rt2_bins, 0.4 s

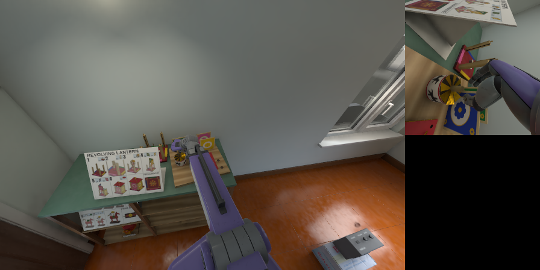R 672 -101 153, 38 -31 -87, 64 77 0, 29, tips 15 26 122, 21 69 123, 4 70 123, -13 70 120, -28 72 108. Base. Camera 27 124 860, 64 -42 -65, -55 -84 0

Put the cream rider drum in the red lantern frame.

0 127 128 111 126 129 130 177 128 128 128 128 128 128 128 128 128 128 128 128 128 128 128 128 128 128
